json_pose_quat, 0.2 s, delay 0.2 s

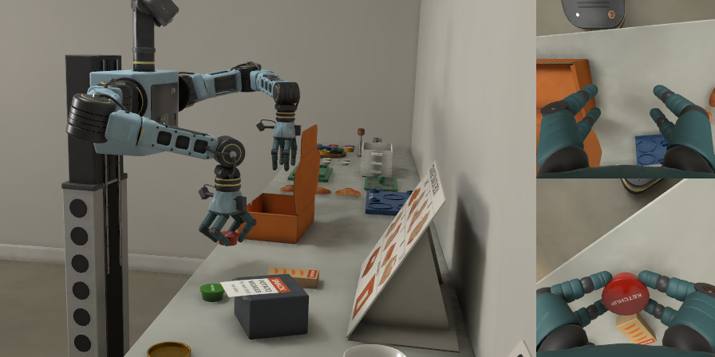R 423 -367 53, 1 0 -100, 46 89 0, 27, tips 19 -22 108, 19 21 109, -19 23 109, -19 -23 109. L 426 212 153, 0 1 -100, 2 100 1, 72, tips 19 44 131, 19 -44 131, -19 -44 131, -19 44 131. Base. Camera 856 -1765 502, -23 95 -19, 97 24 2
{"right": {"position": [0.423, -0.367, 0.053], "rotation": [0.004, 0.234, 0.972, 0.001], "gripper": 0.027, "thumb": [0.019, -0.022, 0.108], "index": [0.019, 0.021, 0.109], "middle": [-0.019, 0.023, 0.109], "ring": [-0.019, -0.023, 0.109]}, "left": {"position": [0.426, 0.212, 0.153], "rotation": [0.000, -0.008, -1.000, -0.005], "gripper": 0.072, "thumb": [0.019, 0.044, 0.131], "index": [0.019, -0.044, 0.131], "middle": [-0.019, -0.044, 0.131], "ring": [-0.019, 0.044, 0.131]}, "base": [0.000, 0.000, 0.000]}

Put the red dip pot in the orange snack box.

{"right": {"position": [0.429, -0.320, 0.146], "rotation": [-0.001, 0.194, 0.981, 0.001], "gripper": 0.023, "thumb": [0.019, -0.020, 0.107], "index": [0.019, 0.019, 0.107], "middle": [-0.019, 0.017, 0.107], "ring": [-0.019, -0.017, 0.106]}}
